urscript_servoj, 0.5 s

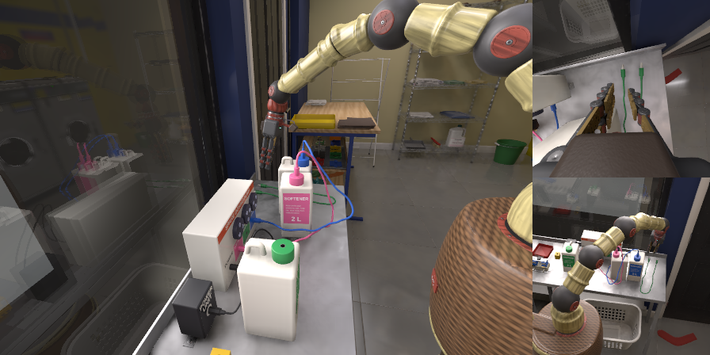R joints 24 46 20 54 13 54 -32, 782 -276 149, 18 12 -98, 3 -99 -12, 28. Torso joints 296. Camera 383 574 539, 39 -81 -44, -91 -41 -5
servoj([0.4167, 0.8025, 0.3450, 0.9471, 0.2281, 0.9373, -0.5663])
rq_move(201)
set_torso([0.296])

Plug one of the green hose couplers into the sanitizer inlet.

servoj([0.4184, 0.9613, 0.3557, 0.8610, 0.2660, 0.8640, -0.5906])
